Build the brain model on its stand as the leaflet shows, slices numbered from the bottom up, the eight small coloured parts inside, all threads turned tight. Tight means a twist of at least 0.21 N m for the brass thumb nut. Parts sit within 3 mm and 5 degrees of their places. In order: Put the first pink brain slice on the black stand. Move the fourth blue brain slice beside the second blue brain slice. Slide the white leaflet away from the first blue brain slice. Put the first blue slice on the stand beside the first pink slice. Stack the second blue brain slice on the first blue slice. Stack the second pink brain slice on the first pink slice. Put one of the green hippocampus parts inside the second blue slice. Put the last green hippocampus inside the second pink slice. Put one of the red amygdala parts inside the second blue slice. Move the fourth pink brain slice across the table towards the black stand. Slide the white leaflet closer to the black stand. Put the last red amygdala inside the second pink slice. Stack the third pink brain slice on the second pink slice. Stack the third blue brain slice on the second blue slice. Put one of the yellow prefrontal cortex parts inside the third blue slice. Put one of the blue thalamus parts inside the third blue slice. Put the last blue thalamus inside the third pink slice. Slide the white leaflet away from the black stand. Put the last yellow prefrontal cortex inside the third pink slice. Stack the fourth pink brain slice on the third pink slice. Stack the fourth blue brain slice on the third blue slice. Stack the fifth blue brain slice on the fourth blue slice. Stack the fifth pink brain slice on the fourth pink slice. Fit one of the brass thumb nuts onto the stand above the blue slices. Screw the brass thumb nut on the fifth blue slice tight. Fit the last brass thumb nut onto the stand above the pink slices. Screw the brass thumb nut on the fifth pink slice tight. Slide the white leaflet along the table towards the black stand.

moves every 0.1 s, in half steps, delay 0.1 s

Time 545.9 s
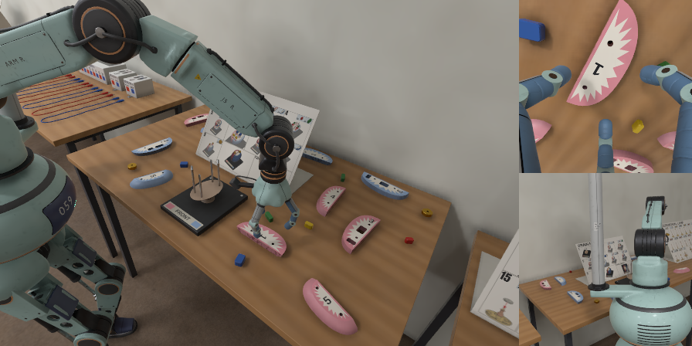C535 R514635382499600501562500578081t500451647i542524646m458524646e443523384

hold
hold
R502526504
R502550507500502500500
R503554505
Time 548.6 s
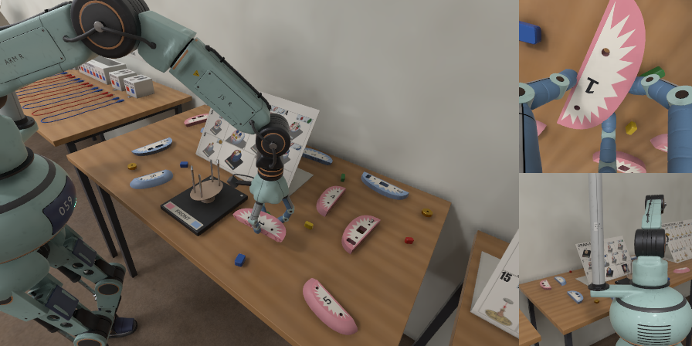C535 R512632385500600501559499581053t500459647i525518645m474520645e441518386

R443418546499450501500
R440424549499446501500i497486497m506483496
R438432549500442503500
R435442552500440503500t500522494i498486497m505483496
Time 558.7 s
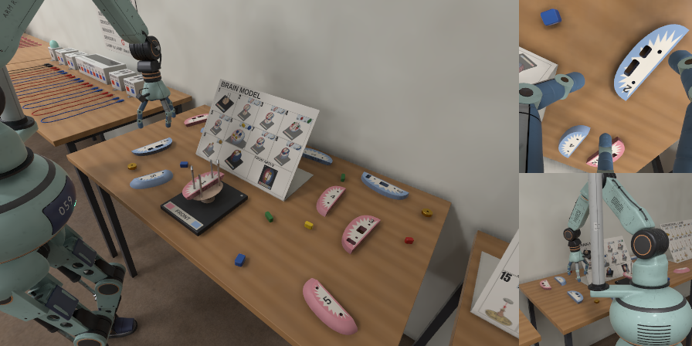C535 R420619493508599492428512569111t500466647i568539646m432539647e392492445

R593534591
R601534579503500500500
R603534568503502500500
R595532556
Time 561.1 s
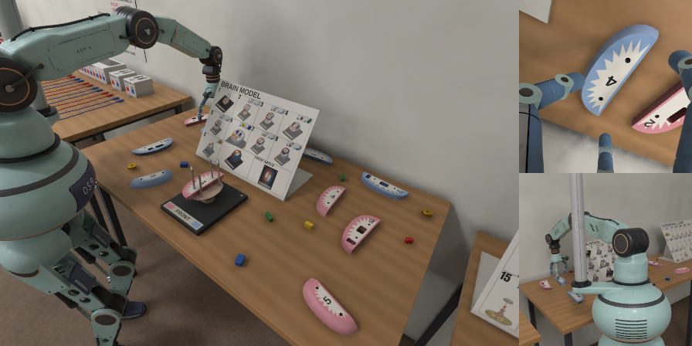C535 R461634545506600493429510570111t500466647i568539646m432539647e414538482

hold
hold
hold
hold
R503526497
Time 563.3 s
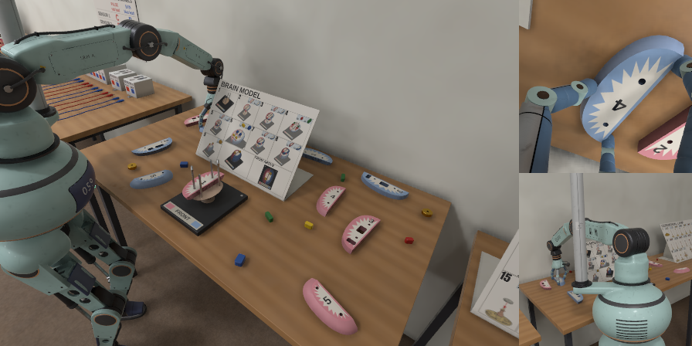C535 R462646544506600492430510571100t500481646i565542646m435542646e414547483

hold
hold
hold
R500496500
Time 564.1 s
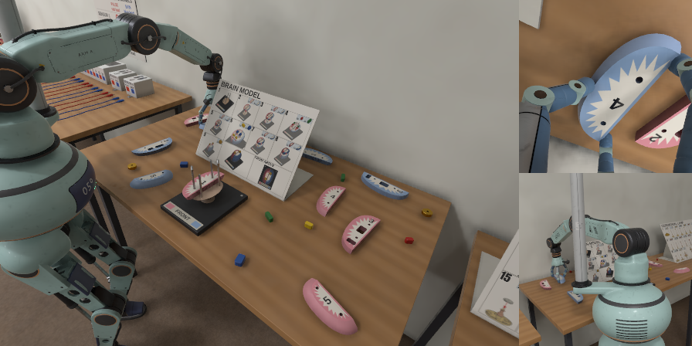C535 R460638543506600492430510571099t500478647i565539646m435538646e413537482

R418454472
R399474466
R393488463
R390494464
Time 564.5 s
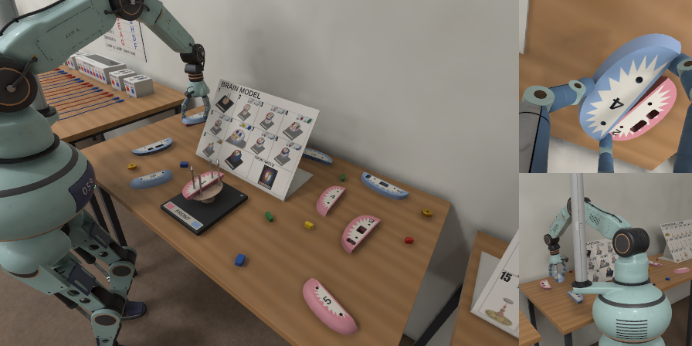C535 R440631536507599493430510571099t500478647i565539646m435538646e405515479

R390498464
R390502464500500503500
R392508462
R397516465
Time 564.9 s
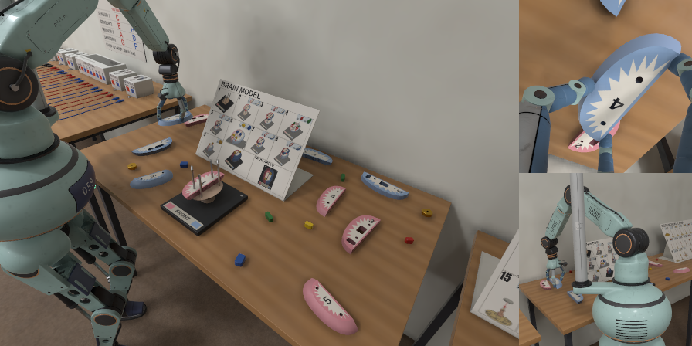C535 R416632528507600493430510571099t500478647i565539646m435538646e394504477

R415534472
R438552479
R470554489
R491544498
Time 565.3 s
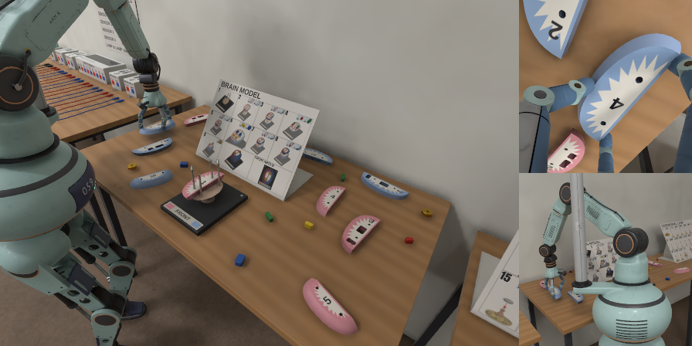C535 R403640523507600493430510571099t500478647i565539646m435538646e389504480

R500526500
hold
R500500500
hold
hold
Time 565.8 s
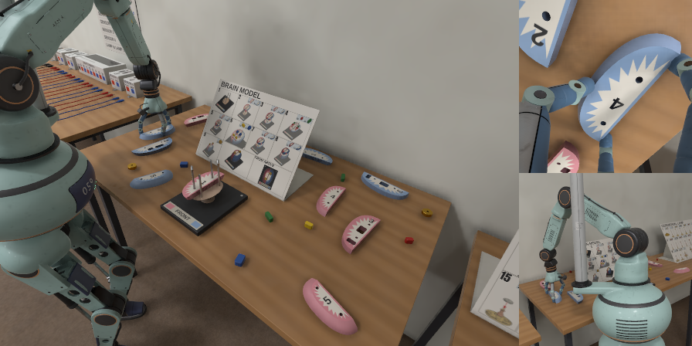C535 R402645523506600493430510571099t500478647i565539646m435538646e390508483

R500502500
R500504500
R500504500
R500504500
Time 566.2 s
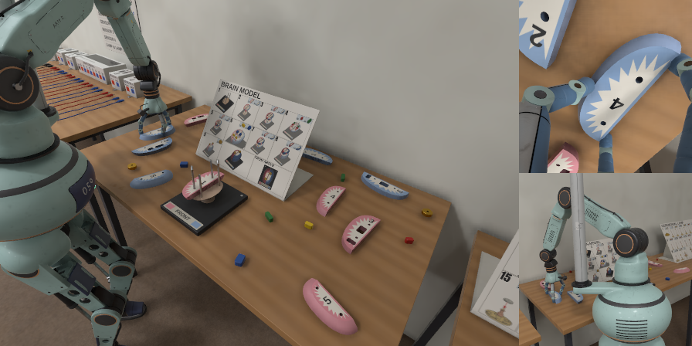C535 R402645523506600493430510571099t500478647i565539646m435538646e390509483

R500500500
R500498500
Rt500502500i499497501m501498501
Rt500503500i499496501m501497502
Rt500504499i499494501m502496502
Rt500508497i498493501m503494502
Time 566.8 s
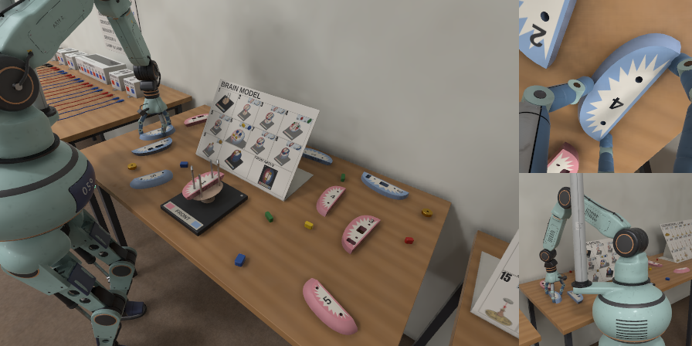C535 R402645523506600493430510571101t500476648i565539646m435539647e390509483

Rt500488499i502496501m499497502
Rt500490497i503498501m497498501
Rt500491497i501500501m496500500
Rt500490499i501504500m498502499
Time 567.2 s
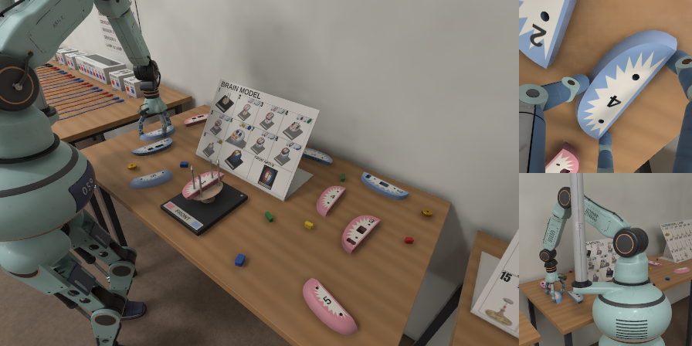C535 R402645523506600493430510571107t500468646i568536647m433537648e390509483

Rt500495502i499503500m500502499
Rt500499502i500502499
Rt500504501
hold
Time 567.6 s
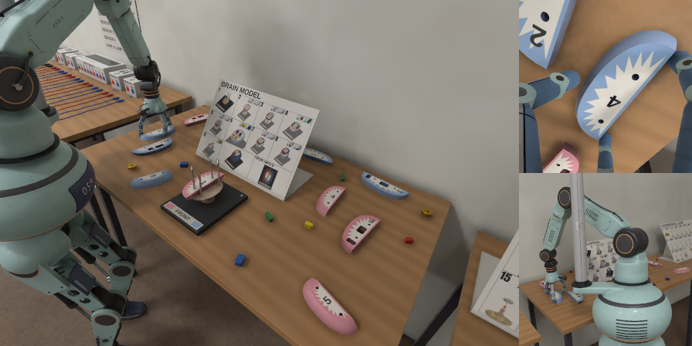C535 R402645523506600493430510571112t500462647i567539647m433539647e390509483

Rt500503500
hold
Rt500501499
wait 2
R500482500
R500464500
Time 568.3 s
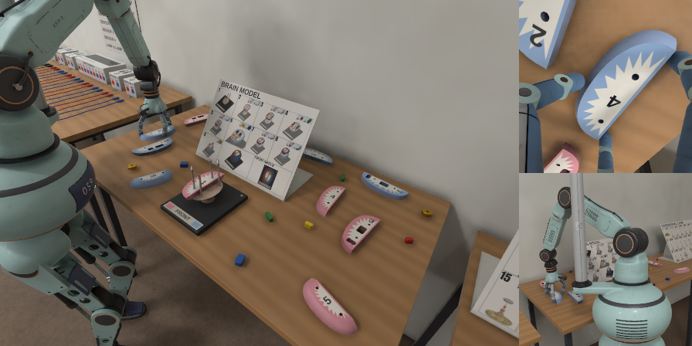C535 R402645523506600493430510571110t500466646i567539646m433539647e389508482

R500450500
R499448499
R500466500
R500488500
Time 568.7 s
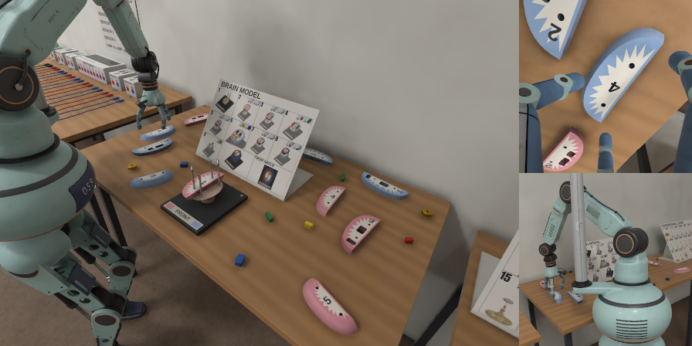C535 R402636523506600493430509571110t500466646i567539646m433539647e388502479

hold
hold
R508482497497500497500t500498501i490494500m509494500
R519466493493500496500
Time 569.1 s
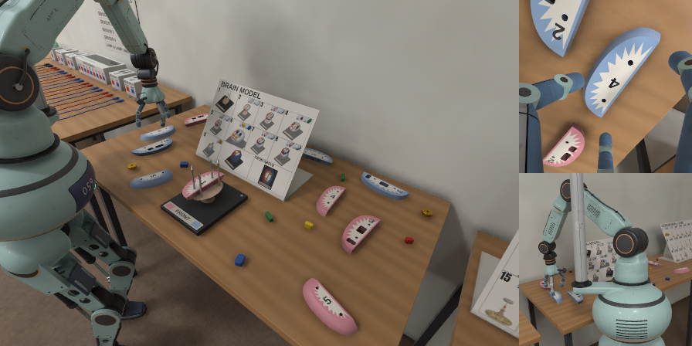C535 R402634523506599492430510571110t500466646i567539647m433539647e388500477

R536458489482502490500i490494500m509495500
R554456484472506480500t500499500i490494500m508495499
R568458481462508471500i490494500m509495499
R578460479454508467500i490494500m509495500
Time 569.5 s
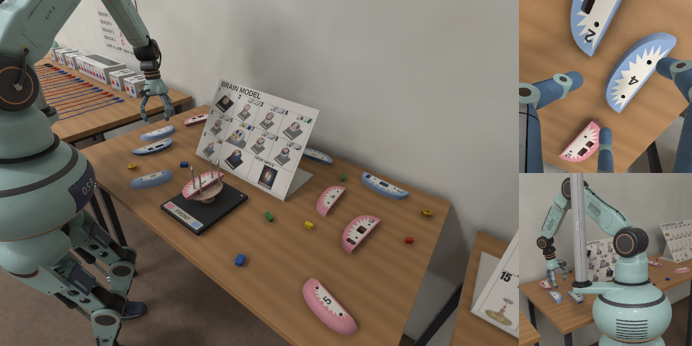C535 R412624520516596477434528570091t500464647i553531647m445532647e388500478

R582466477451508464500i490494500m510494500
R582472477451506462500i490494500m511494500
R581476476451506462500i490494500m510494500
R578480476454506461500i490494500m510494500
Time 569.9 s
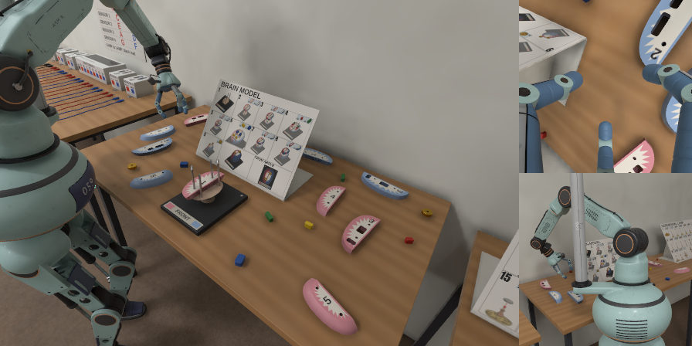C535 R428617515534579449446560559075t500464647i543525647m455526647e390510483

R571490478460504467500i491495500m510494500
R560500481469502472500t500503499i497498499m503498499
R543514485479500481500t500500499i497498500m504498500
R526522491487500488500t500502499i497498499m503499499
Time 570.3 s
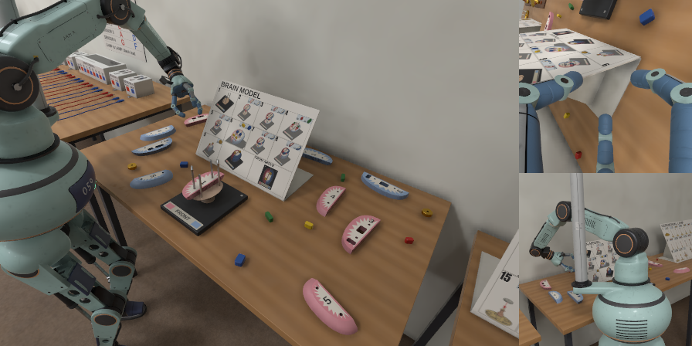C535 R445614509548550428467586538059t500465646i533519646m466519646e395529490

R512516495t500504499i493496498m508496498
R504508498t500500501i499500500m501499500
Rt500498501m500500501
hold
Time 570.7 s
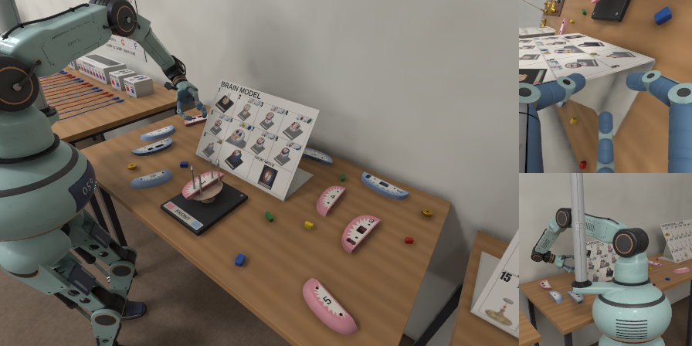C535 R447616508549545426470589535050t500468645i529516645m471517645e395533491

R501500499
R513500488t500499500
R528500477
R538500470
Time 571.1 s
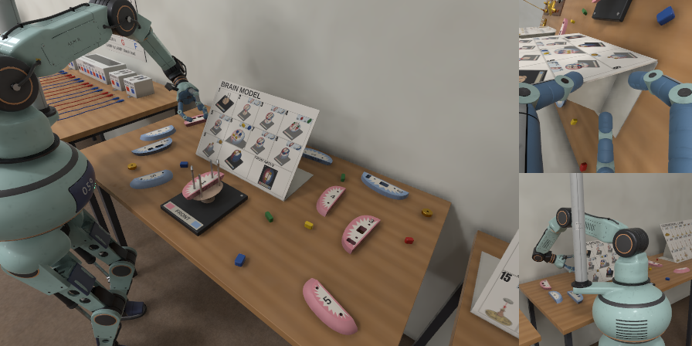C535 R450617506549545426470589534056t500464646i531518646m469518647e397532490

R542500465
R543498464
R541498467
R532500473
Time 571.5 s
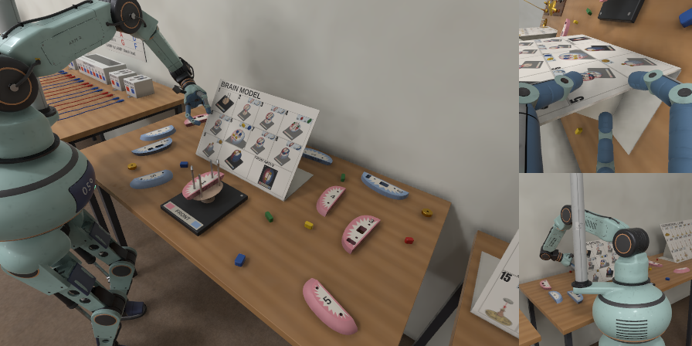C535 R458616499549545426470589535056t500464646i531518646m469518647e402529487

R524500482
R514500491
hold
hold
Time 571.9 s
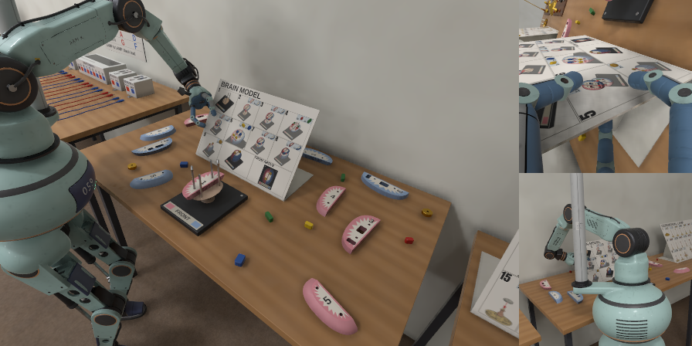C535 R463617496549545426470589535056t500464646i531518646m469518647e405528485

hold
Rt500505500i496498500m504497500
hold
Ri496498500m504497500
Rt500505500i496498500m505498500
Ri496498500m505498500
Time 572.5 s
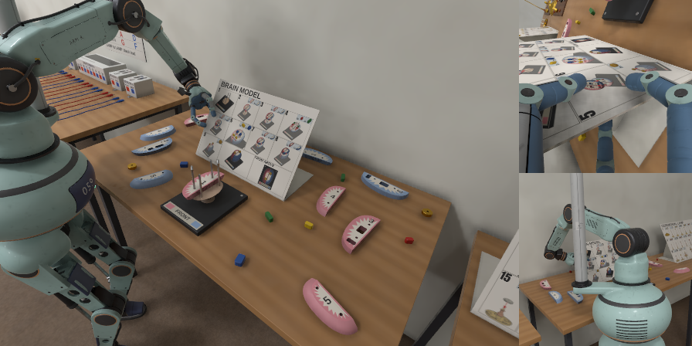C535 R462617496549545426470589535046t500469646i527516646m473515647e405528485

Rt500504500i497498500m505498500
Rt500504500i497497500m504497500
Rt500504500i497498500m504497500
Rt500504500i496498500m504497500
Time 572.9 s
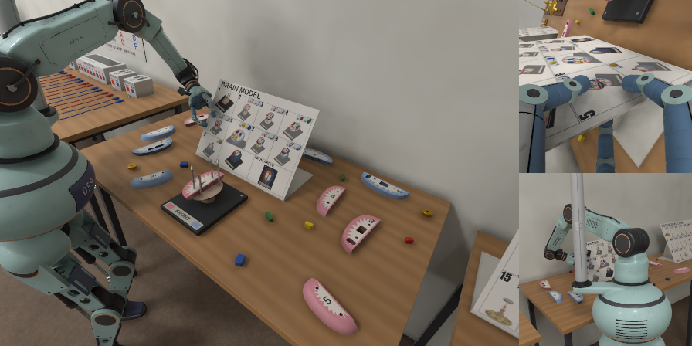C535 R462617496549545426470589535036t500474646i523513646m478513647e405528485

Rt500504500i496498500m505498500
Rt500504500i496498500m505498500
Rt500504500i496498500m505497500
Rt500504500i496498500m505497500
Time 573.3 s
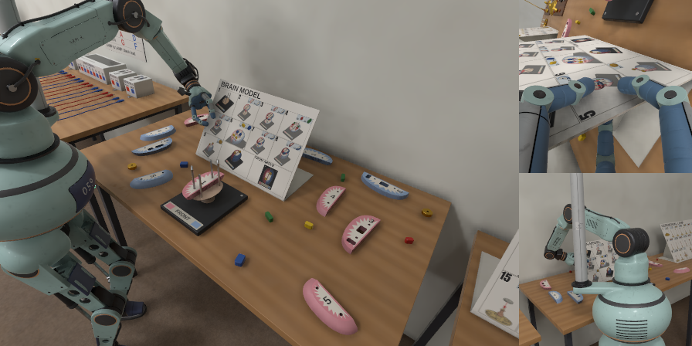C535 R462617496549545426470589535025t500479646i519511646m483510647e405528485

Rt500504500i496498500m505497500
Rt500504500i496498500m505497500
Rt500504500i496497500m505497499
Rt500504500i496497500m505497499
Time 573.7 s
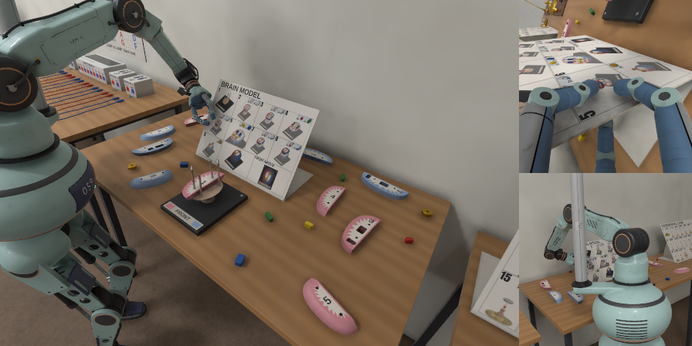C535 R462617496549545426470589535015t500484646i515509646m489507647e405528485

Rt500504500i496497500m501499500
Rt500504500i496498500
Rt500505500i496498500
Rt500499500i495498500
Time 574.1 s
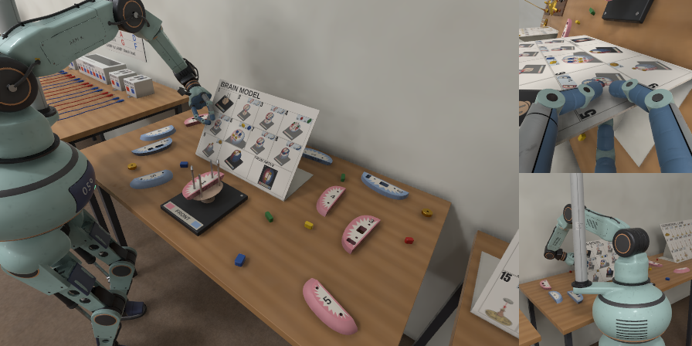C535 R462617496549545426470589535007t500489647i511506647m490506647e405528485

Rt500499500i495497500
Ri495497500
Rt500502499i497499498m503498498
Rt500505498i494497496m507496497
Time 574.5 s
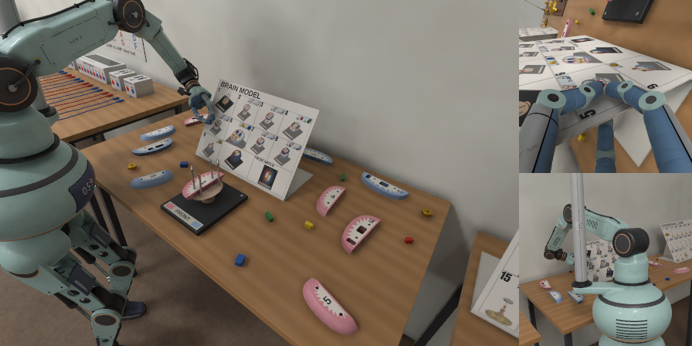C535 R462617496549545426470589535003t500490646i507503647m490506647e405528485

Ri495498496
Ri495498497m506496497
Rt500504499i494498497m507496496
R493500505t500505498i493498496m508495495
R482500514
R472498523
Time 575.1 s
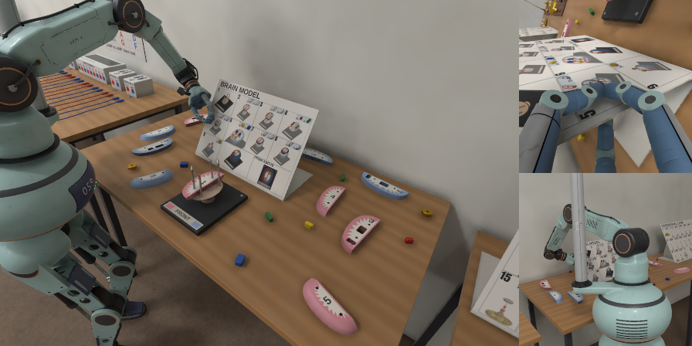C535 R462617496549546426470589535001t500491646i507502646m491505647e405528485

R465498530
R459500533
R459500533
R459500533
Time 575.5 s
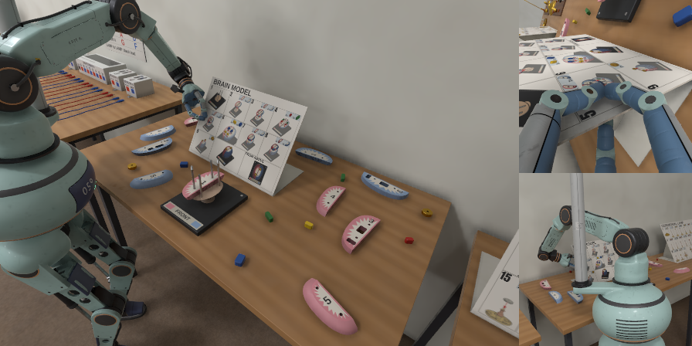C535 R454616503550545426470589535001t500491646i507503646m491506647e400530488

R459500533
R459500533
R459500533
R463500529
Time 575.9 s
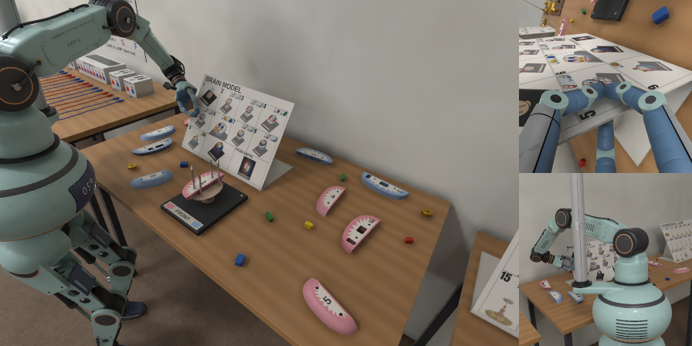C535 R444617511550545426470589534001t500491646i506502646m491505647e393534492

R470500524
R480500517
hold
hold
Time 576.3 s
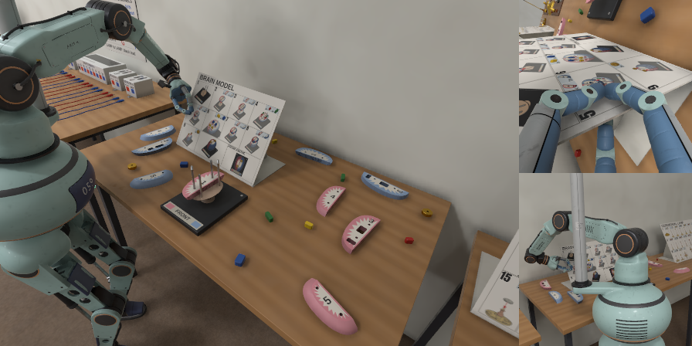C535 R439617515550545426470589534001t500491646i506502646m491505647e390536493

Ri494499497m509495495
hold
Rt500502499i497499499m505498498
Rt500499500i500499500m500499500
Rt500498500i502501500m498501500
Rt500496500i503502500m496502500
Rt500489500i511507500m491505499
Rt500481500i517511500m485509499
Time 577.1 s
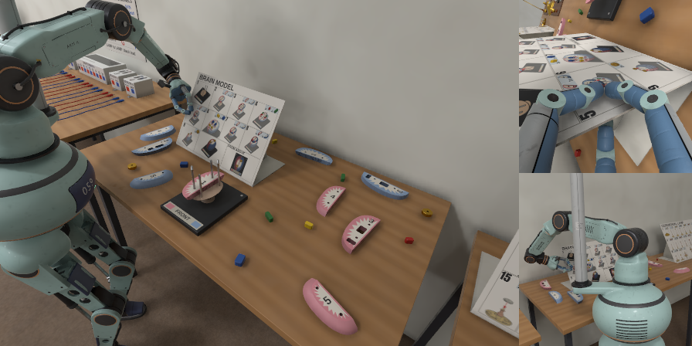C535 R439616514550545426470589534007t500488646i509504646m488507647e390536494

Rt500486501i514509501m488507500
Rt500492500m493504500
hold
hold
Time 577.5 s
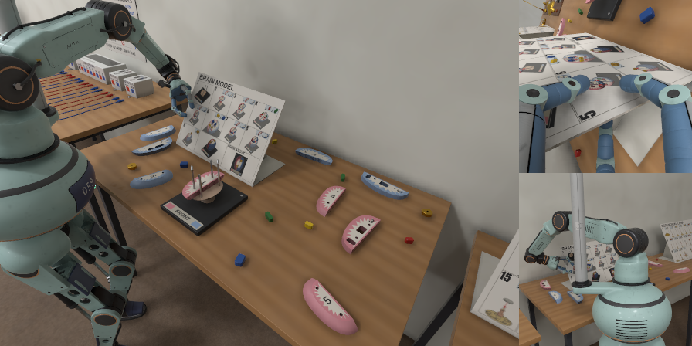C535 R439616514550545426470589534039t500472647i524513647m476514646e390536493

R492500506
R477500520i500501500
R459500533
R447500544
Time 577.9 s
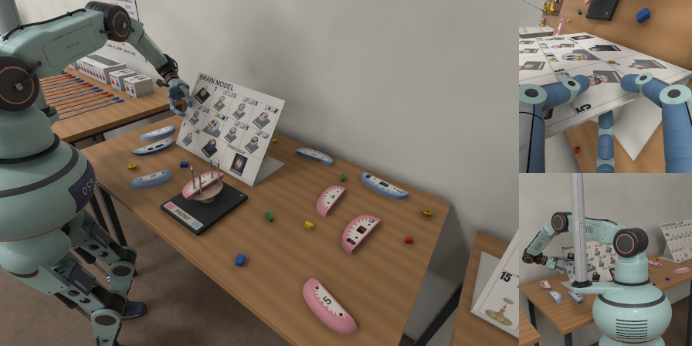C535 R436616517549546426470589535039t500472646i524514647m476514646e389537494

R446500546
R450502541
R465502527
R484500512
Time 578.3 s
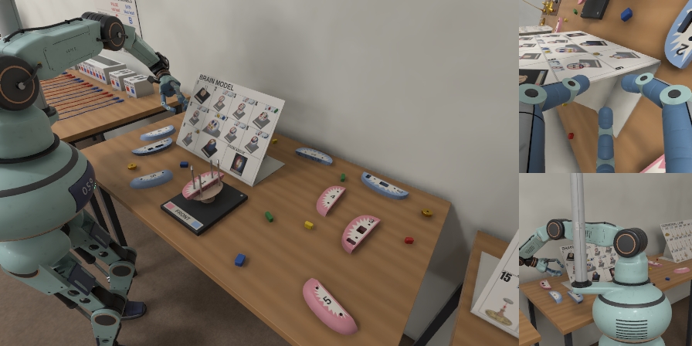C535 R424617527550545426470589534039t500472646i524514647m476514646e381546498

hold
hold
hold
Rt500492501i498498500m495503501
Ri494497498m494503502
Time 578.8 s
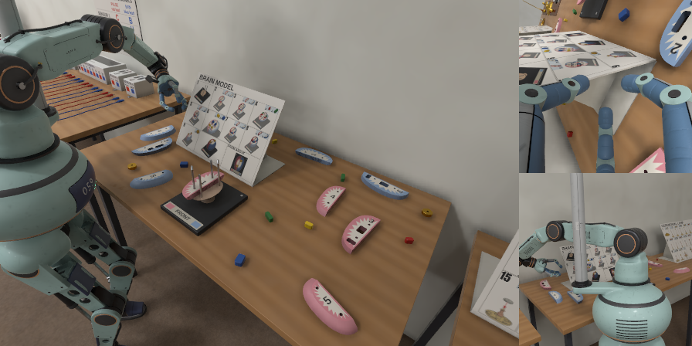C535 R424616527550545426470589534039t500472646i524514647m476514646e380547498

Rt500492502i494497498m494503502
Rt500492501i494497498m494503501
Rt500491501i494497498m494504501
Rt500491501i495496498m494504501
